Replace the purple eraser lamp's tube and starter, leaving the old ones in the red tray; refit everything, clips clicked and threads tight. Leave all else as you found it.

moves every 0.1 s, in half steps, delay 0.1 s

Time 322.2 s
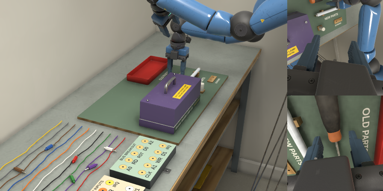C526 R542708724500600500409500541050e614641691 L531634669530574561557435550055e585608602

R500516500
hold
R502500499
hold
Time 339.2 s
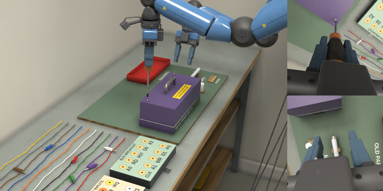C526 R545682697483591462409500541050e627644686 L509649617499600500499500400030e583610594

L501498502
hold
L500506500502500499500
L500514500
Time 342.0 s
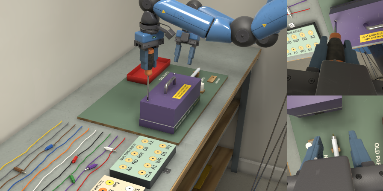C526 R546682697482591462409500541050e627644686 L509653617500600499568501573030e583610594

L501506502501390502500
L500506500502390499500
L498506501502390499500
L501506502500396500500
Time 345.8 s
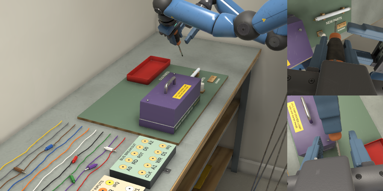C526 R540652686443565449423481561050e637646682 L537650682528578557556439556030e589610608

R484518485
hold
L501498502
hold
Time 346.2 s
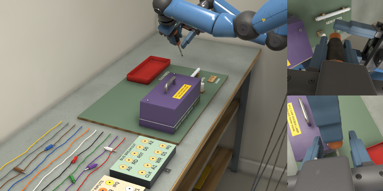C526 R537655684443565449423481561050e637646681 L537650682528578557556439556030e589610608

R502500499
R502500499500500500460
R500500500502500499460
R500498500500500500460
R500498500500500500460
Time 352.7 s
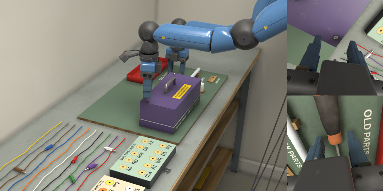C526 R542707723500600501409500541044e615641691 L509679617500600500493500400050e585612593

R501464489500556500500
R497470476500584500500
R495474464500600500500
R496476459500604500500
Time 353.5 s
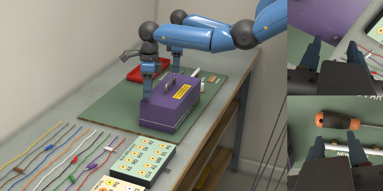C526 R540695710500600501517499598044e616642687 L509679617500600500493500400050e585612593

R496478456500606500500
R496478456498608501500
R494478457498606501500
R494478457500606500500
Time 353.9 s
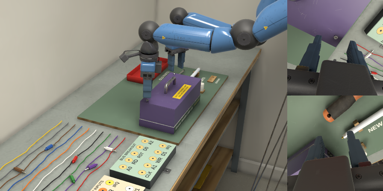C526 R539690700500600500584500555044e617642685 L509679617500600500493500400050e585612593

R495478454500606500500
R495480454500606500500
R494478457498606501500
R494478457498606501500
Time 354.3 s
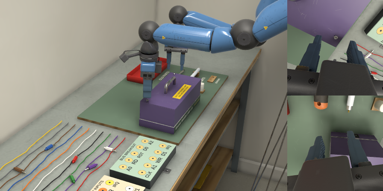C526 R538685690500600501597500477044e616642682 L509679617500600500493500400050e585612593

R496478456500606500500
R496478456500606500500
R496480461500594500500
R496486471500572500500
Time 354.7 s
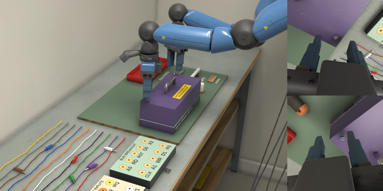C526 R537680680500600500551500414044e614642680 L509679617500600500493500400050e585612593

R497490481498544501500
R499496493498518501500
R502500499500504500500
hold
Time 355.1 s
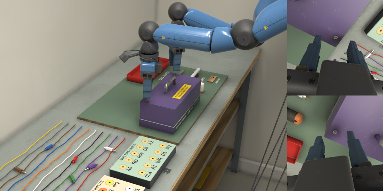C526 R536679677500600500525500403044e613641679 L509679617500600500493500400050e585612593

hold
hold
R501516502500500500473 L502514499500500500467
R501534502 L502530499
R503534500 L502532499
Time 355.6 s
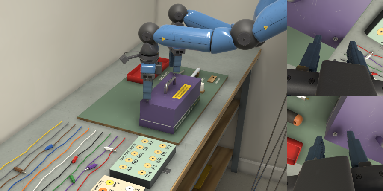C526 R536681677500600500525500403044e614641679 L509681617500600500493500400050e585612593

R500526500 L502524499
R500514500 L500512500
hold
hold
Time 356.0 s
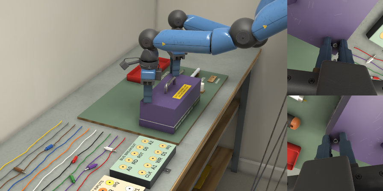C526 R536686677500600500525500403017e615642679 L509686617500600500493500400017e584611593

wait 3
R500500500500500500483 L502500499500500500483
hold
L500498500
hold
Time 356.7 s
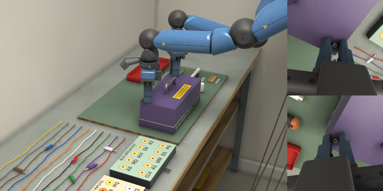C526 R536686677500600500525500403017e615642679 L509686616500600500493500400017e584612593

hold
hold
R500500500500472500500 L500498500500472500500
R500500500500426500500 L500498500500426500500
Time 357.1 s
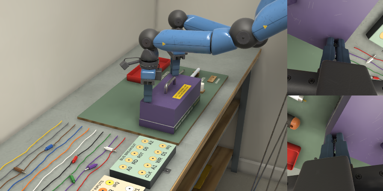C526 R536686677500600500525500403008e615642679 L509686617500600500493500400007e584611593

R500498500500394500500 L500498500500394500500
R500498500500384500500 L500498500500386500500
R500498500500384500500 L500498500500384500500
R500498500500384500500 L500498500500384500500
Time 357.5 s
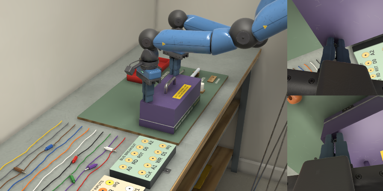C526 R536686677500600500582500443008e615642679 L509686617500600500560500420007e584612593

R500498500500384500500 L500498500500384500500
R500498500500384500500 L500498500500384500500
R500498500500384500500 L500498500500384500500
R500498500500384500500 L500498500500384500500
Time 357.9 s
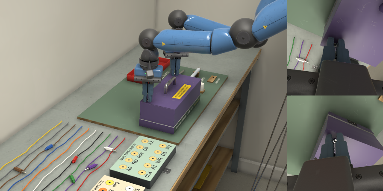C526 R536686677500600500596500529008e615642679 L509686617500600500600500496007e584612593

R502498499500384500500 L500498500500384500500
R502498499500384500500 L500498500500384500500
R502498499500384500500 L500498500500384500500
R503498500500384500500 L500498500500384500500
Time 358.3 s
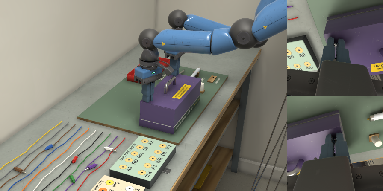C526 R536686677500600500538500593008e615642679 L509686617500600500566500576007e584612593

R501498502500384500500 L500498500500382500500
R501498502502384499500 L500498500500382500500
R501498502502384499500 L500498500500384500500
R501498502500384500500 L500498500500384500500
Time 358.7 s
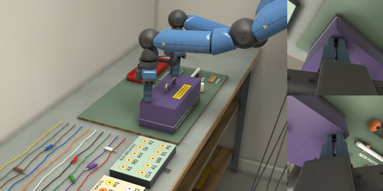C526 R536686677500600500452500588008e615642679 L509686617500600500482500598007e584611593

R501498502500382500500 L500498500500384500500
R501498502500382500500 L501498502500384500500
R501498502500384500500 L501498502500384500500
R501498502500384500500 L501498502500384500500
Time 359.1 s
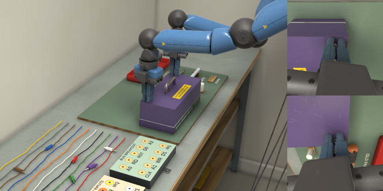C526 R536686677500600500401500517008e615642679 L509685616500600500412500548007e584611593

R500498500500384500500 L501498502500384500500
R500498500500384500500 L500498500500384500500
R500498500500384500500 L500498500500384500500
R500498500500384500500 L500498500500384500500
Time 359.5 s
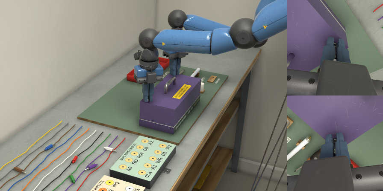C526 R536686677500600500425500434008e615642679 L509685616500600500408500461007e584612593

R500498500500410500500 L500498500500410500500
R500498500500458500500 L498498501500458500500
hold
hold
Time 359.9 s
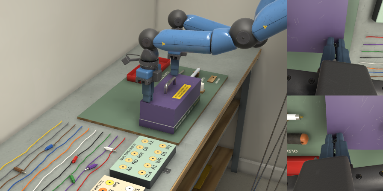C526 R536686677500600500478500402008e615642679 L509685617500600500448500414007e584611593

R500498500500500500510 L500498500500500500510
R500498500500500500508 L500498500500500500509
hold
hold
L501500502
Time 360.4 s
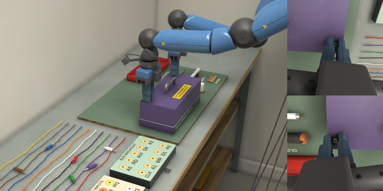C526 R536686677500600500479500402016e615642679 L509685617500600500449500414015e584611593

hold
R501500502500508500500 L500500500500508500500
R501500502500550500500 L502500499500550500500
R502500499500594500500 L502500499500594500500
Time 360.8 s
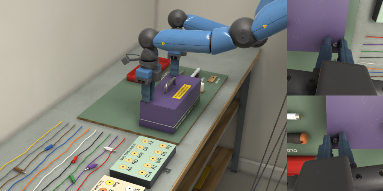C526 R536686677500600500476500403016e615642679 L509685617500600500447500415016e584611593

R502500499500612500500 L500500500500612500500
R500500500500616500500 L500500500500616500500
R500500500500616500500 L500500500500616500500
R500500500501616502500 L501500502500616500500
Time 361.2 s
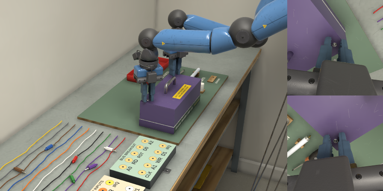C526 R536686677500600500414500449016e615642679 L509685617500600500402500479016e584611593

R500500500501616502500 L501498502500616500500
R500498500500616500500 L502498499500616500500
R502498499500616500500 L502500499500616500500
R502500499500616500500 L500500500500616500500
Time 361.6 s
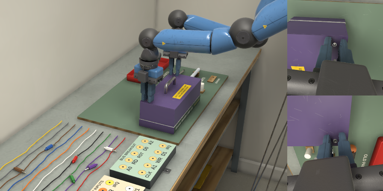C526 R536686677500600500406500535016e615642679 L509685617500600500422500563016e584611593

R500500500500616500500 L500500500500616500500
R501500502500618500500 L500500500500618500500
R501500502500616500500 L500500500500616500500
R500500500500616500500 L500498500500616500500
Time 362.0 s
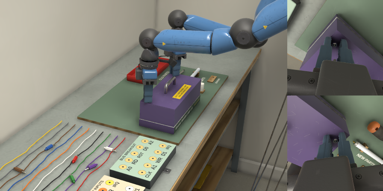C526 R536686677500600500469500595016e615642679 L509686617499600500500500600016e584612593

R500500500498616501500 L502498499499616498500
R500500500498616501500 L502500499499616498500
R500500500500616500500 L500500500500616500500
R500500500500618500500 L500500500500616500500
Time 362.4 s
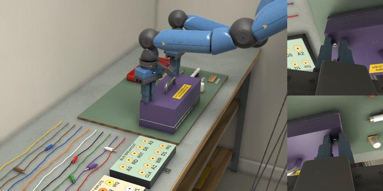C526 R536686677500600500554500584016e615642679 L509686617500600500578500563016e584611593

R500500500500616500500 L500500500500616500500
R501500502500616500500 L501498502500618500500
R501500502500616500500 L501498502500616500500
R500500500500616500500 L500500500500616500500
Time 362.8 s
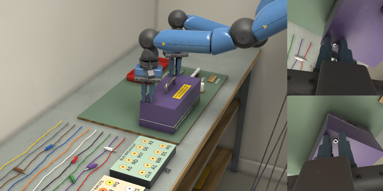C526 R536686677500600500599500510016e615642679 L509686617500600500598500478016e584611593

R500500500500616500500 L500500500500616500500
R502500499500618500500 L500500500500616500500
R503500500500618500500 L500500500500616500500
R501500502500608500500 L500498500500608500500
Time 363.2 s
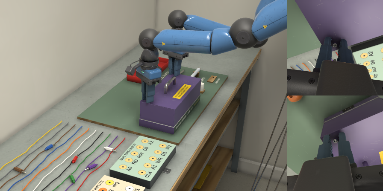C526 R536686677500600500570500429016e615642679 L509686617500600500544500410016e584611593

R500500500500566500500 L500498500500568500500
R500500500
R500500500500504500500
L500500500500500500500
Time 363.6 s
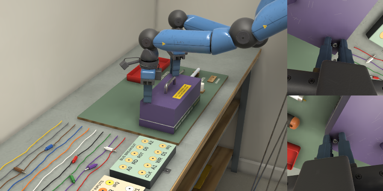C526 R536686677500600500526500403016e615642679 L509686617500600500493500400016e584611593

hold
R501500502500500500484 L501498502500500500484
hold
hold
